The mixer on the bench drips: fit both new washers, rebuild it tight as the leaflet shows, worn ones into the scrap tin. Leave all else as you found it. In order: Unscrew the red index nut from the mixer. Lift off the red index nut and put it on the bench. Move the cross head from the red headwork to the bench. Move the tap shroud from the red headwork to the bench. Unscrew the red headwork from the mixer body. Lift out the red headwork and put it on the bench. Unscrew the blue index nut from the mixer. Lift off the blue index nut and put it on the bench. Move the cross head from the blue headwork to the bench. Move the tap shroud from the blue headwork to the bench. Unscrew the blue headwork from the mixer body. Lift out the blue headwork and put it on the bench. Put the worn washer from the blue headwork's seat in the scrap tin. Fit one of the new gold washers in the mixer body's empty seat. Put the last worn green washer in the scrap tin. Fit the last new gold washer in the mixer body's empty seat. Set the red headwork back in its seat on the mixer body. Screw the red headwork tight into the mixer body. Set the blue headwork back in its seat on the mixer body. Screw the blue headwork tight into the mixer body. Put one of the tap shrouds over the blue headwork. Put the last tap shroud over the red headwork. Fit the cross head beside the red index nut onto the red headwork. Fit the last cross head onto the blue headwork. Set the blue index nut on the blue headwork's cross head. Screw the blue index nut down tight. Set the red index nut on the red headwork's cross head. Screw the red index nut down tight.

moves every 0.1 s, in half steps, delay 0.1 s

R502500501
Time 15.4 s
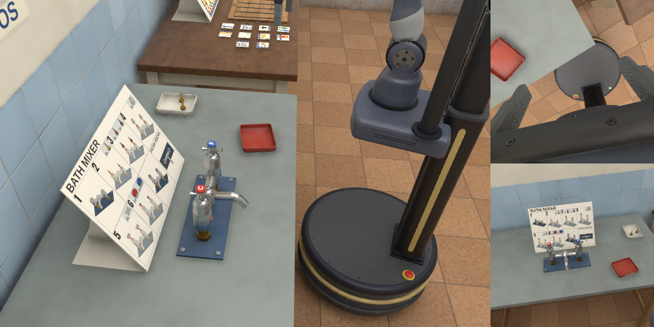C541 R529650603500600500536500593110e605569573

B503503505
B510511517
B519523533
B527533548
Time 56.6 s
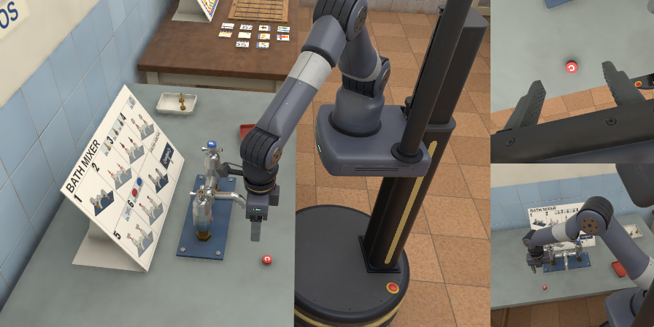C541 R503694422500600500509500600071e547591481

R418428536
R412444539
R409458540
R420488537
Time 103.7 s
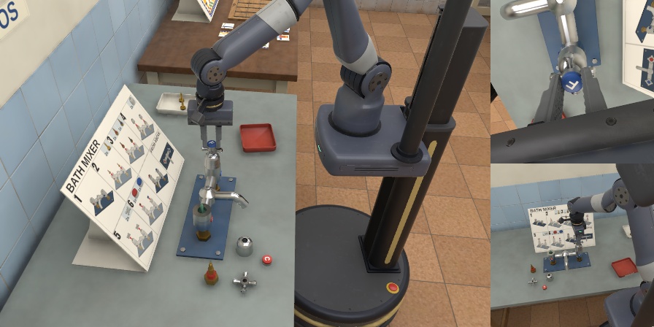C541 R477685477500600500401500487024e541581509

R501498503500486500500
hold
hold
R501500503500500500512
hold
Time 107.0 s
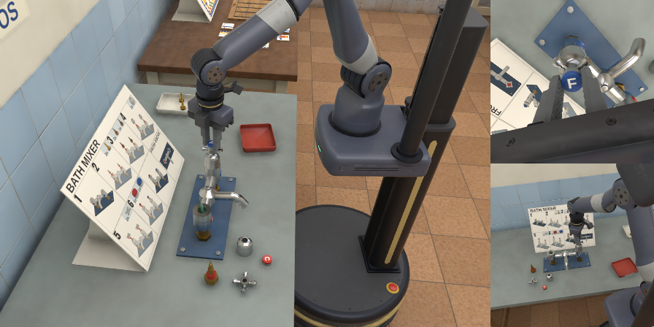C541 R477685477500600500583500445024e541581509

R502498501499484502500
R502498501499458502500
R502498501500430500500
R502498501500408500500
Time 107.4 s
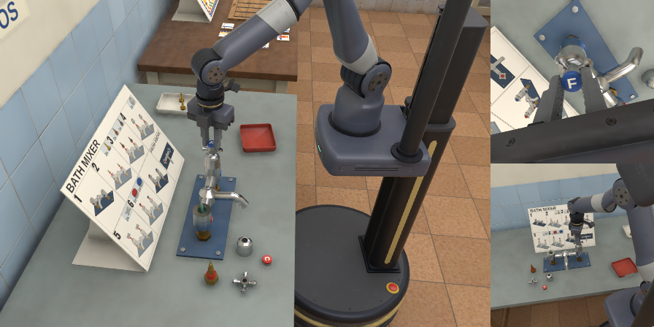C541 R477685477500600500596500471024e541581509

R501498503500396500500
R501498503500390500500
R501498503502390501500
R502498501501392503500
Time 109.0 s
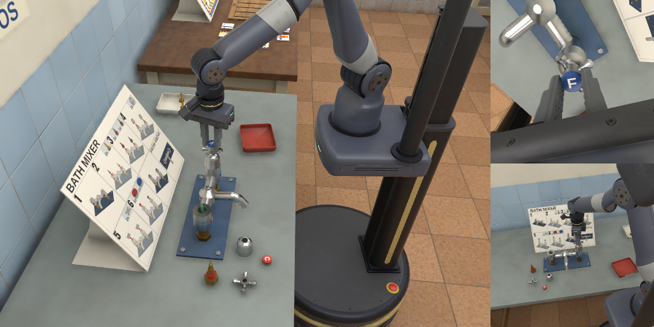C541 R477685477500600500402500518024e541581509

R502498501502390501500
R502498501500390500500
R502498501500390500500
R502498501500392500500
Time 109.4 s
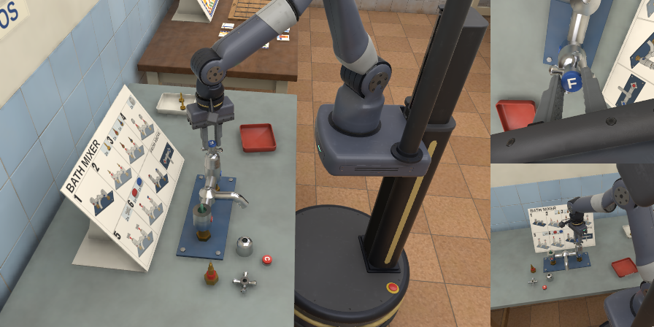C541 R477685477500600500414500449024e541581509

R502498501500392500500
R502498501500392500500
R502498501500400500500
R502498501500416500500
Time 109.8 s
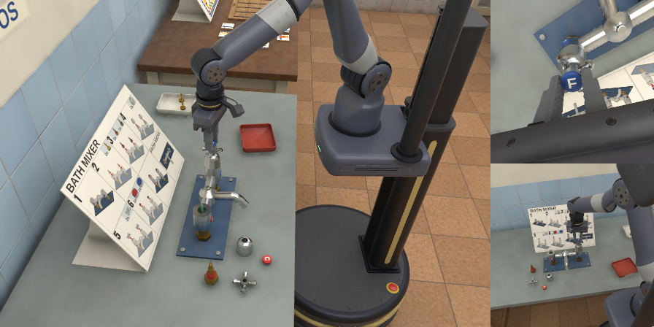C541 R477685477500600500484500401024e541581509

R502498501500442500500
R502498501500474500500
hold
hold
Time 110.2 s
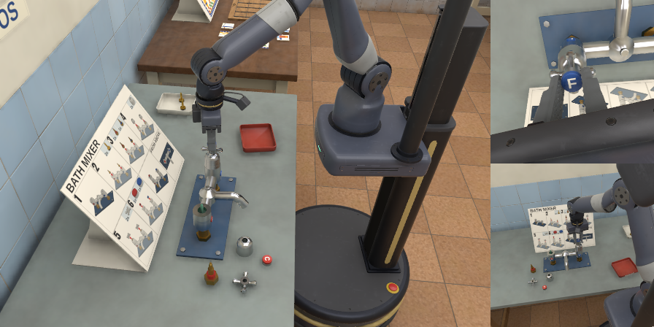C541 R477685477500600500511500401024e541581509

R502498501500500500512
hold
hold
hold
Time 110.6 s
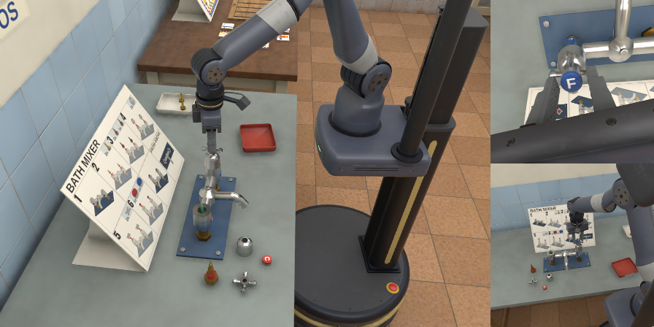C541 R477685477500600500511500401036e541581509

R503500504500506500500
R503500504500534500500
R501498503500566500500
R501498503500590500500
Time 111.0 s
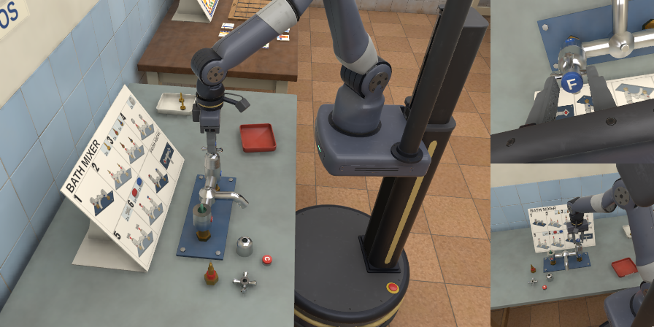C541 R477685477500600500486500401036e541581509

R501498503500604500500
R502498501499610502500
R502498501499612502500
R502498501500612500500
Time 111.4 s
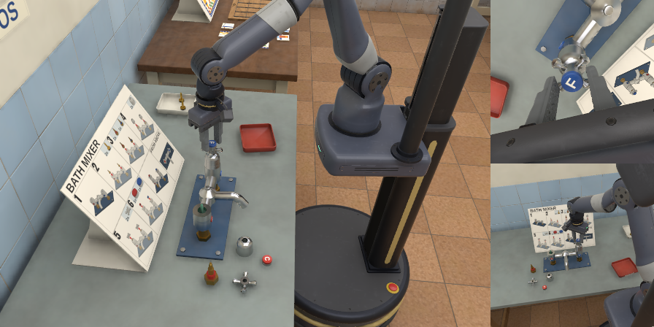C541 R477685477500600500419500441036e542580509

R501500503498612499500
R501500503498612499500
R501498503500612500500
R502498501500612500500
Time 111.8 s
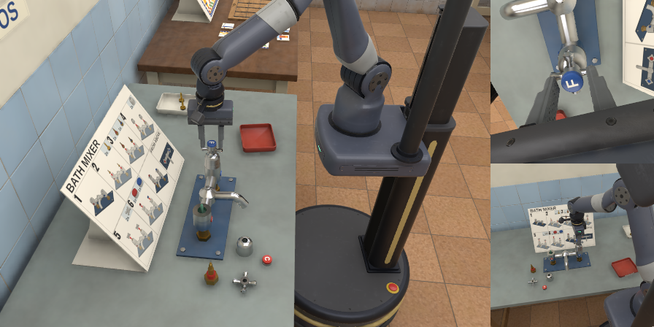C541 R477685478500600500402500520036e541581509

R502498501500612500500
R502498501500610500500
R502498501500612500500
R503500504500614500500
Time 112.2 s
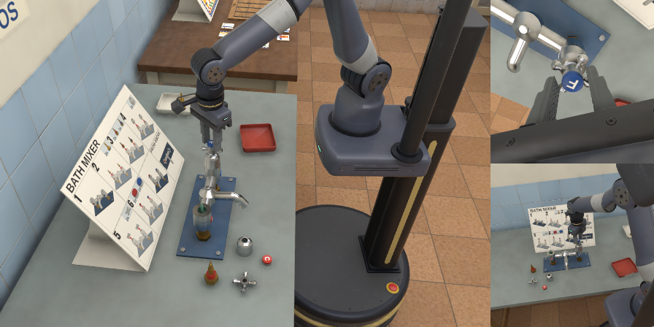C541 R477685477500600500449500586036e541581509

R501500503499614502500
R501498503499612502500
R502498501498612499500
R501498503498612499500
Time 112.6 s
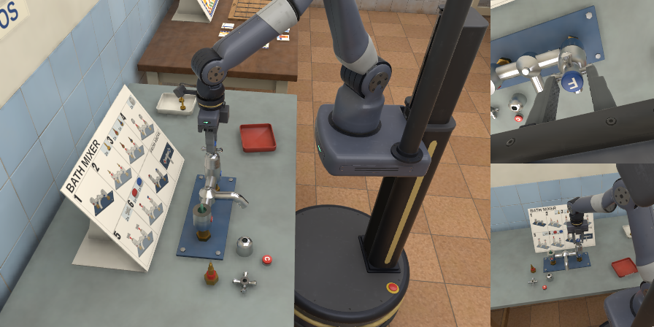C541 R477685477500600500530500595036e541581509

R501498503500612500500
R502498501499612502500
R502498501499612502500
R501498503500614500500
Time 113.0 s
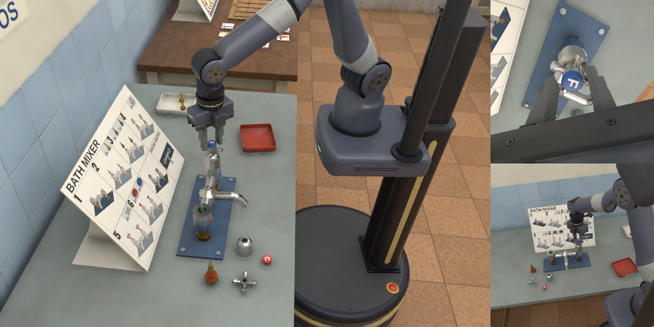C541 R477685477500600500591500542036e542580509

R501498503500612500500
R502500501500606500500
R504500502499596502500
R501498503499574502500
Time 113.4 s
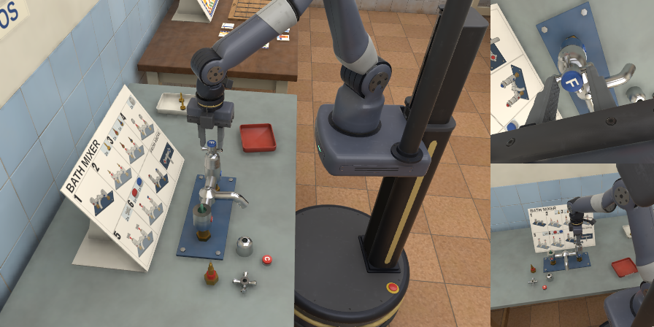C541 R477685477500600500594500466036e542581509

R501498503498552499464
R501498503498526499500
R502500501500508500500
R502498501
